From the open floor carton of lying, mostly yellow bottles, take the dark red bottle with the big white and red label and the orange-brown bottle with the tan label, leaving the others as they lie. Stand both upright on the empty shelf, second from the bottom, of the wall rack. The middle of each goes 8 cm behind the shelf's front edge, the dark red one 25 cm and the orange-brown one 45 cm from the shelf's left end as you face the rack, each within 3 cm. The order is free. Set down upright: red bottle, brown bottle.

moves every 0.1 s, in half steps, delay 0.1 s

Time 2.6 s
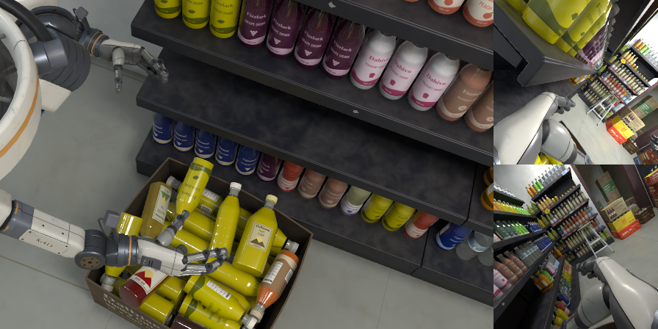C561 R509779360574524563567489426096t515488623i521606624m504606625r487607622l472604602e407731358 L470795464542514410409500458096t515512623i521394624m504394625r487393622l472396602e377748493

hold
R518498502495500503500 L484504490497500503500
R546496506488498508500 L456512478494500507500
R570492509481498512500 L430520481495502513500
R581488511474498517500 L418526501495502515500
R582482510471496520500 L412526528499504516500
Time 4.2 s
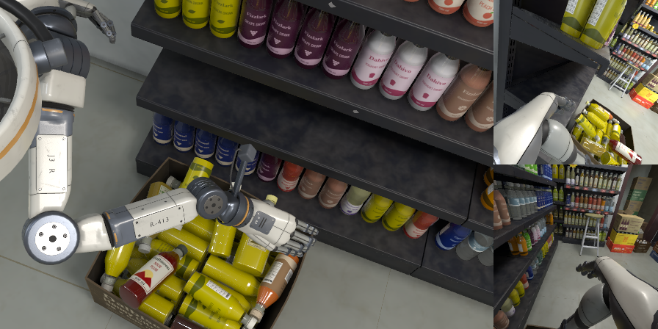C561 R550764364537586536583487445096t515488623i521606624m504606625r487607622l472604602e448720334 L434807503528550418406499467096t515512623i521394624m504394625r487393622l472396602e365732510

R522470505482496517500 L513502544519504496500
R514480503487498512500 L508502528513502499500
R506490501495498505500
hold
R500502498
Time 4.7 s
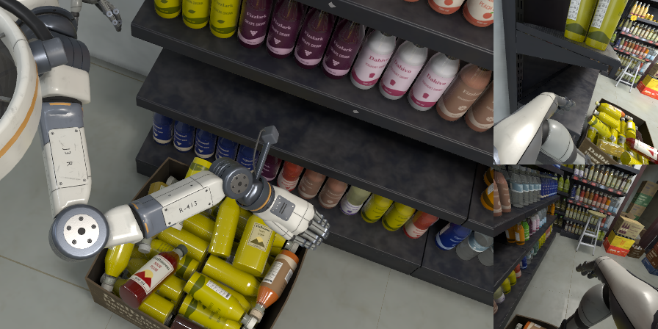C561 R554759365527593527586490449096t515488623i521606624m504606625r487607622l472604602e460709331 L436807511528559424405505469096t515512623i521394624m504394625r487393622l472396602e368732514

L500500500
hold
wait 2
R500506500 L500506500
R500514500e500514500 L500516500e500516498
R500524500e500526500 L500526500e498528498
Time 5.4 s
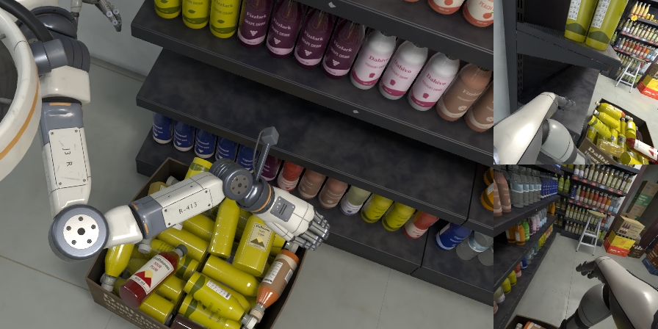C561 R554759364527592527586490449096t515488623i521606624m504606625r487607622l472604602e460709331 L436808511528559424405504469096t515512623i521394624m504394625r487393622l472396602e368732514

R500534502e500536500 L500532500e498534500
R500542502e502538500 L500540500e502540500
R500550500e502542500 L500550500e506548499
R500550498e502544500 L500550500e507548497
R500544500e500542500 L500546500e502544498
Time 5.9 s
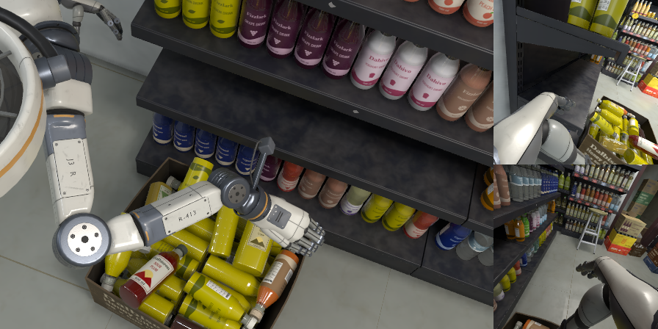C561 R554769365527592527586490449096t515488623i521606624m504606625r487607622l472604602e460719331 L436818511528559424405504469096t515512623i521394624m504394625r487393622l472396602e369743513

R500540500e500542500 L500540500e500540500
R500536500e500540500 L500536500e498538502
R500540500e500540500 L500540500e498540500
R500542500e500542500 L500542500e500542500
R500544500e500542500 L500544500e502542500
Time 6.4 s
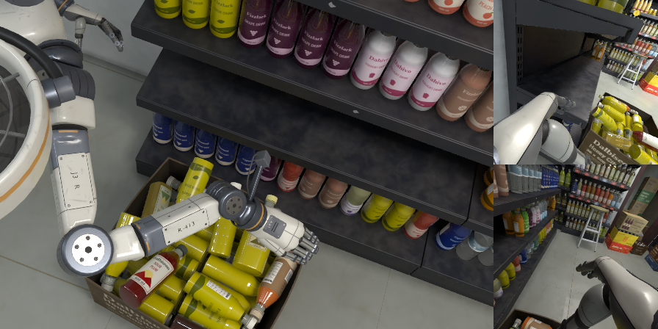C561 R554781364527592527586490449096t515488623i521606624m504606625r487607622l472604602e460730331 L436830511528559424405504469096t515512623i521394624m504394625r487393622l472396602e369754513

R500540500e500542500 L500540500e500540500
R500536500e500540500 L500538500e498538500
R500540500e500540500 L500540500e500540500
R500540500e502540500 L500540500e500540500
R502540500e502540500 L500540500e500540500
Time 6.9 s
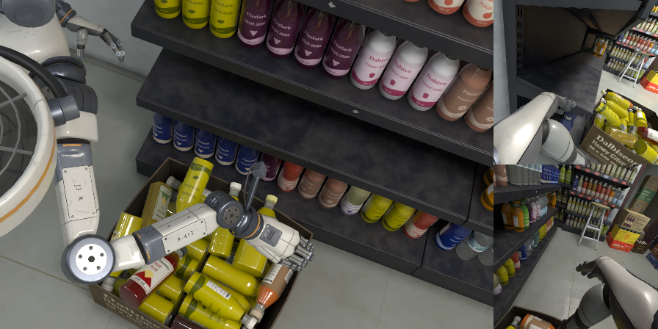C561 R554792364527592527586490449096t515488623i521606624m504606625r487607622l472604602e460741331 L436841511528559424405504469096t515512623i521394624m504394625r487393622l472396602e369765513

R500538500e500540500 L500538500e498538500
R500540500e500540500 L500540500e498540500
R500542500e500542500 L500542500e500542500
R500540500e500542500 L500540500e500540502
R500540500e500542500 L500540500e500540502
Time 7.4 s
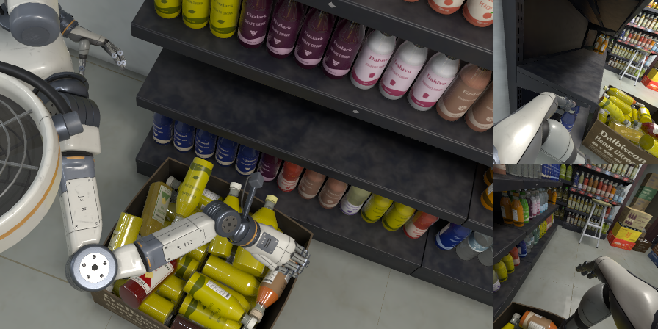C561 R554803364527592527586490449096t515488623i521606624m504606625r487607622l472604602e460752331 L436852511528559424405504469096t515512623i521394624m504394625r487393622l472396602e369776513

R500540500e500540500 L500540500e500540500
R500540500e500540500 L500540500e500540500
R500538500e500540500 L500540500e500540500
R500534500e500538500 L500536500e496536501
R500528500e498536498 L500526500e491530502
